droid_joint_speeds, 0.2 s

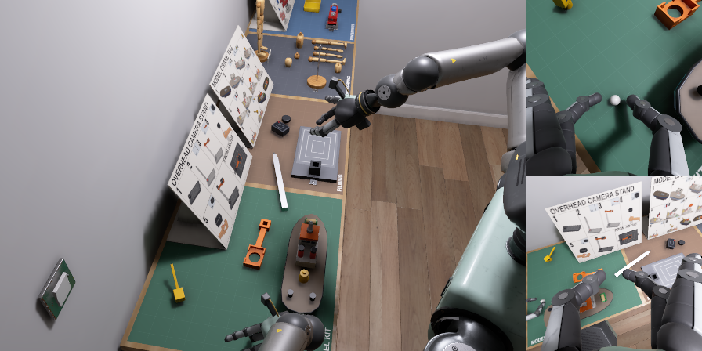R joints 145 54 -122 125 -61 -6 -120, 590 -230 388, 70 11 -70, 17 -99 1, 24, tips 0 -21 145, 23 98 133, 0 20 146, -23 102 129. L joints 90 52 -126 131 -32 -53 -145, 480 174 37, 59 -14 -79, -31 -95 -7, 36, tips 0 28 145, 23 -100 132, 0 -26 146, -23 -102 130. Torso joints 722. Base. Camera 157 649 1188, 40 -57 -72, -82 -58 1

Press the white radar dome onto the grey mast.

[0.00, 0.00, 0.00, 0.00, 0.00, 0.00, 0.00, 0.81, 0.000, 0.000, 0.000, 0.000, 0.000, 0.000, 0.000, 0.000, 0.000, 0.000, 0.000, 0.000, -0.14, -0.03, -0.05, -0.10, 0.27, -0.04, -0.23, 0.77, 0.000, -0.001, -0.005, 0.000, 0.008, 0.007, 0.000, 0.005, -0.005, 0.000, 0.000, 0.000, 0.000, 0.000, 0.000, 0.00]
